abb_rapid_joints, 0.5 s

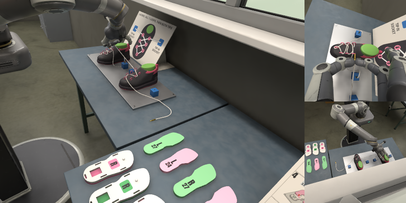R joints 71 71 80 114 143 -47 -144, 608 33 145, 26 58 -77, 96 -9 26, 0, tips 0 -13 158, 30 94 177, 0 9 161, -30 94 176. Torso joints 754. Base. Camera 50 -923 532, 56 59 -58, 76 -64 9
MoveAbsJ [71.2,70.7,79.8,113.7,143.0,-46.7,-143.9], vmax, fine, tool0;
g_MoveTo 0.0;
Set_thumb [0.0,-12.8,157.9];
Set_index [30.3,94.2,176.5];
Set_middle [0.0,8.6,160.8];
Set_ring [-30.3,93.7,176.3];
Set_torso [754.4];
Set_base [0.0,0.0,0.0];

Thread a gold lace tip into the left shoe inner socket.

MoveAbsJ [67.8,68.2,81.2,115.5,138.7,-45.1,-138.5], vmax, fine, tool0;
Set_thumb [0.0,-8.2,155.3];
Set_index [30.3,93.8,176.7];
Set_middle [0.0,1.6,156.8];
Set_ring [-30.3,93.9,177.0];
